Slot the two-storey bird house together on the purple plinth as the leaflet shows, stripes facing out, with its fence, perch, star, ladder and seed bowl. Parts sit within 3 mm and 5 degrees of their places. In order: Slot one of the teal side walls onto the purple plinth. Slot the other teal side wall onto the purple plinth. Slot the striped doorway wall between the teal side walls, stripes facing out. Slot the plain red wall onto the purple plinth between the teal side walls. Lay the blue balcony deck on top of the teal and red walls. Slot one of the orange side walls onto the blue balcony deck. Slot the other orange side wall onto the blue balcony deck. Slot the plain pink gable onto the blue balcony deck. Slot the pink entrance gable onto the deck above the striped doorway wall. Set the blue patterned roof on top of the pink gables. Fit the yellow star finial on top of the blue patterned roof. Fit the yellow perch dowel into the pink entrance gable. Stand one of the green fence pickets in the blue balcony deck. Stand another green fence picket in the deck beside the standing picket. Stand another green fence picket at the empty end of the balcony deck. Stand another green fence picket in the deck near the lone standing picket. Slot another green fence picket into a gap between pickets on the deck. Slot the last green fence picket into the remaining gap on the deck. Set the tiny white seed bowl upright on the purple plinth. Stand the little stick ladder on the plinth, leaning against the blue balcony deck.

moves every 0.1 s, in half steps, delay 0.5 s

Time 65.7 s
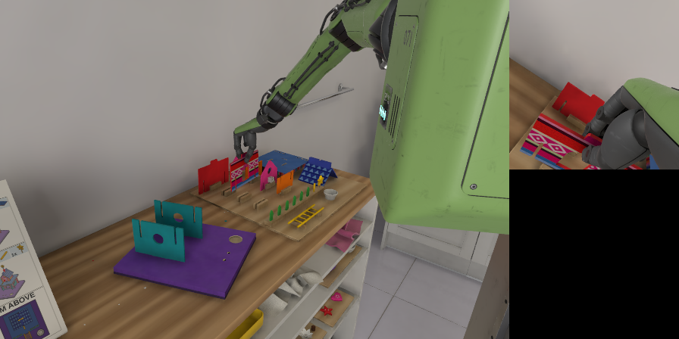C523 R495601510496600502421496561000t515539624i524553626m506554625r490542556e553503459

hold
R488496487498500502500
R470494472495502507500
R451490454491500511500
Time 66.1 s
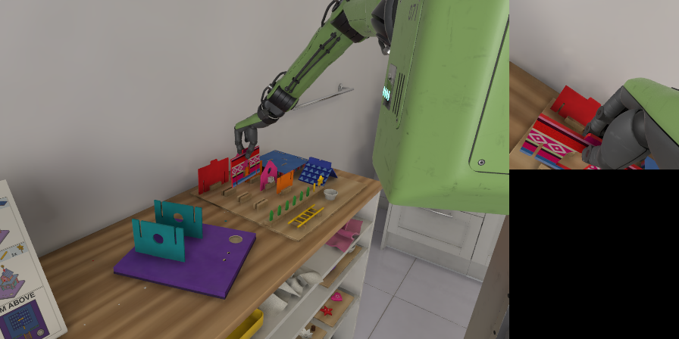C523 R496598509496600503421496561000t515539624i524553626m506554625r490542556e553499459

R441488439488498514500
R436482432488498514500
R436478430490498513500
R440476427491496511500
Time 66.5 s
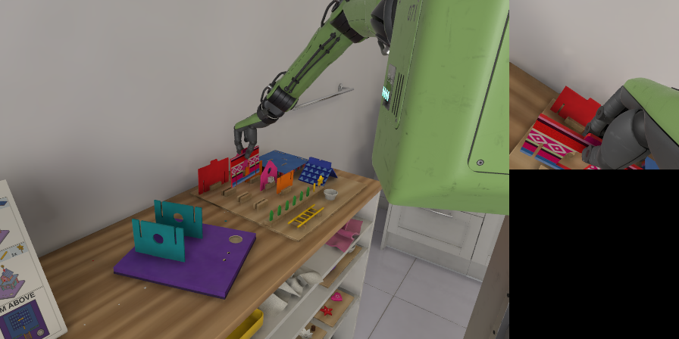C523 R495598509496600502421495561000t515539624i524553626m506554625r490542556e553499459

R444476427493494509500
R446474425495492509500
R449474420497490506500
R455476417501488504500
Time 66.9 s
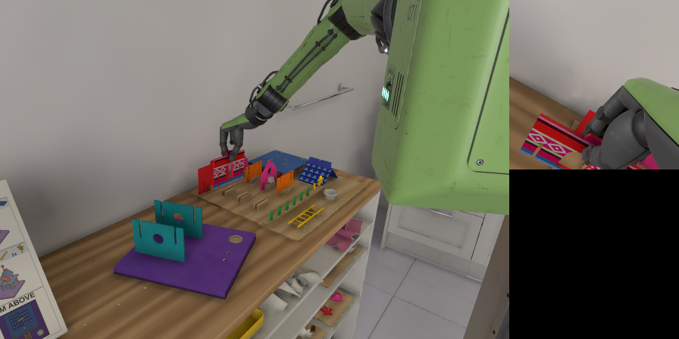C523 R483596496487599494421493561000t515539624i524553626m506554625r490542556e552498459

R462476412504486499500
R469478407506484497500
R477482404509482495500
R487490405513480492500
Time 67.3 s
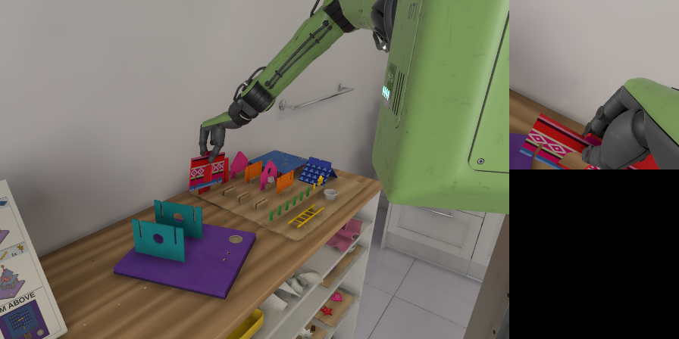C523 R470590480480597488420491559000t515539624i524553626m506554625r490542556e549494459

R497494406515478490500
R504498423513480490500
R507502449509486493500
R506502473505492495500
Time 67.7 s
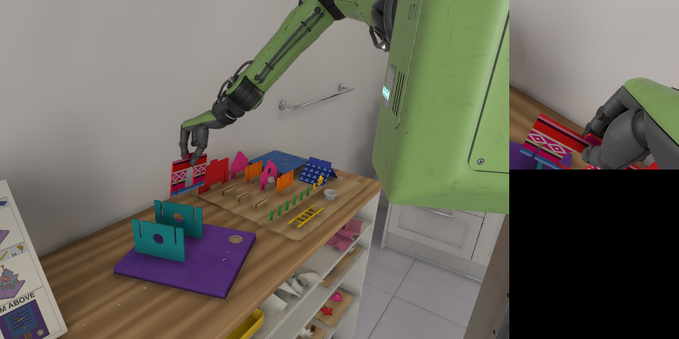C523 R462585461481598489414489550000t515539624i524553626m506554625r490542556e542488457

hold
R500500500
hold
hold
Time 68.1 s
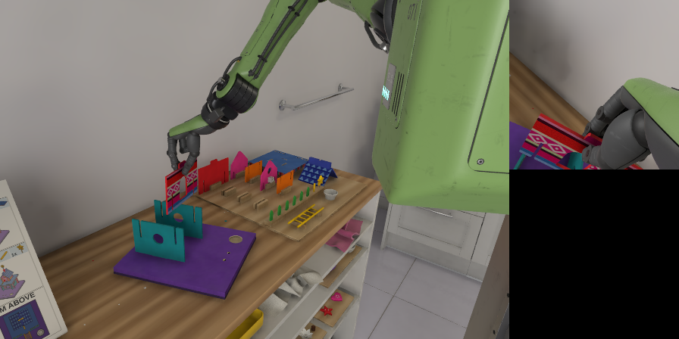C523 R461584443489599497407491536000t515539624i524553626m506554625r490542556e530480454

R500506498e500506500
R500516500e500516500
R500522500e500522500
R500516500e500516500
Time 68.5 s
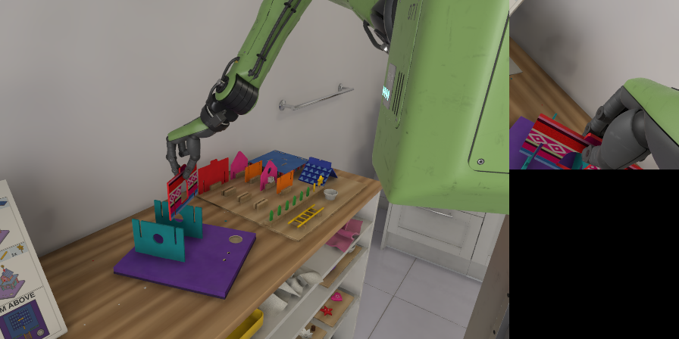C523 R462584439491600499406492532000t515539624i524553626m506554625r490542556e527479453

Re500506500
hold
hold
hold
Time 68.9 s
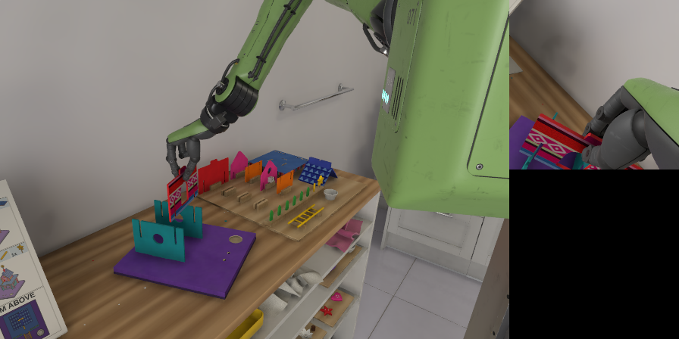C523 R462586439491600499406492532000t515539624i524553626m506554625r490542556e527480453

hold
R498506500e500506500
R500518500e500518500
R500534500e496530499
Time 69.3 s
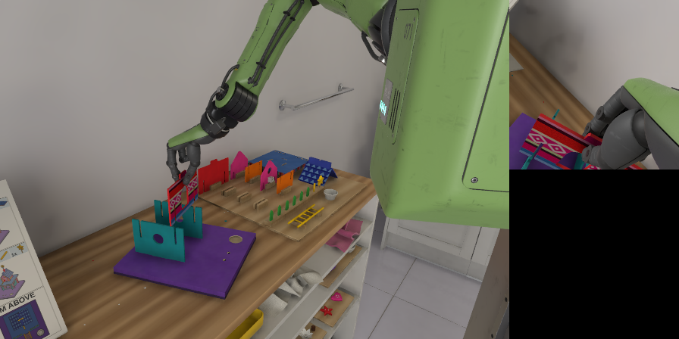C523 R462588439491600499406492532000t515539624i524553626m506554625r490542556e527482453

R500546498e492538497
R498550498t502511497i498493497r500501500e492542497
R498546500e500544500
R500532500e508538503
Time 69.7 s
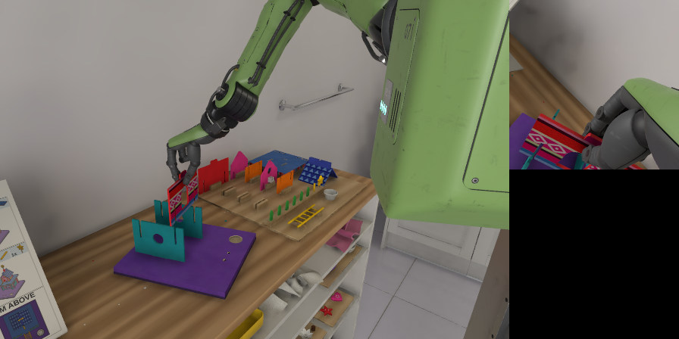C523 R462588439491600499406492532000t515539624i524553626m506554625r490542556e527483453

R502514498e506520501
Re502504500
R500498500
hold
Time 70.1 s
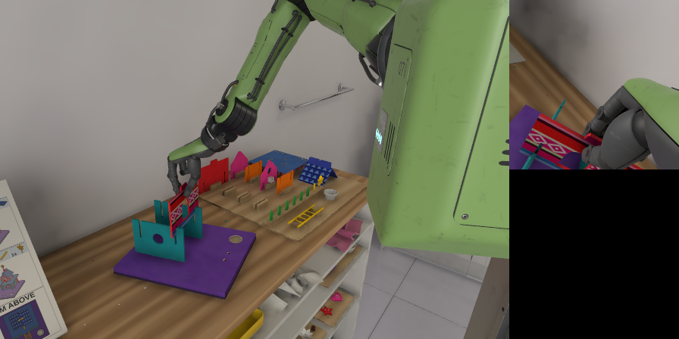C523 R462597439492600499406492532000t515539624i524552626m506554625r490543556e526491452

hold
R500500498502500500500
R502500498
hold
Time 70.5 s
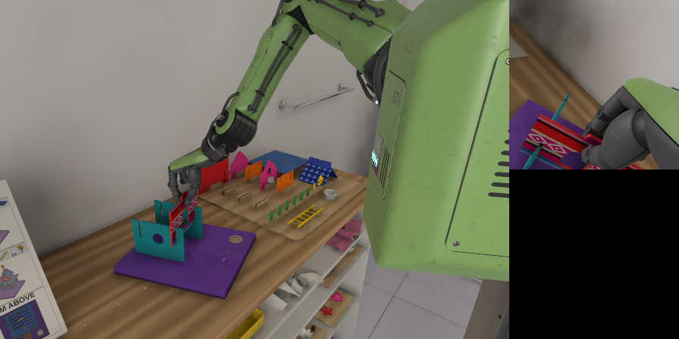C523 R462601439491600499406492532000t515539625i524552626m506554625r490543556e527496452

hold
hold
R500502498500502500500
R500504498
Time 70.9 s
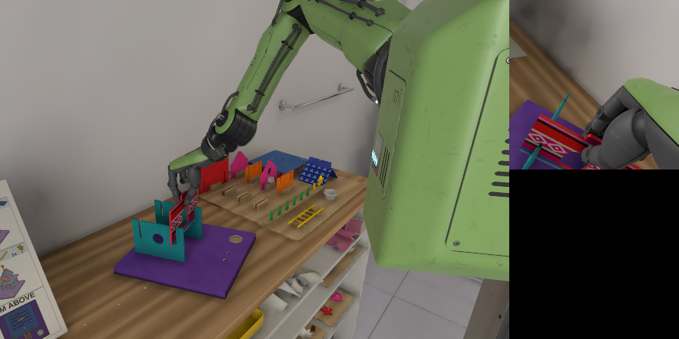C523 R462601439491600499406492532000t515539625i524552626m506554625r490543556e527495452

hold
R500502498500500500500
hold
R500500500
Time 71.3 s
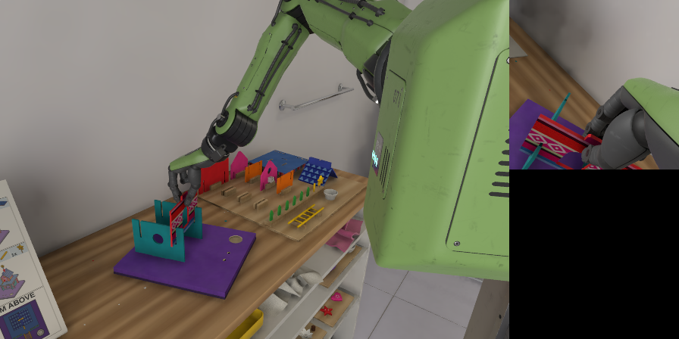C523 R462601439491600500406491532000t515539625i524552626m506554625r490543556e527495452

R500500500
R500506500e502508500
R500514500e500514500
R500514500e498516500
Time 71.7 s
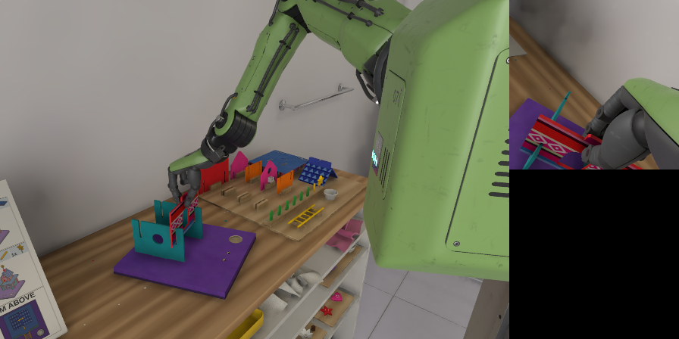C523 R462602439492600500406492533000t515539625i524552626m506554625r490543556e525495452

R500508498e498508498
R500502498e498502500
hold
hold
hold
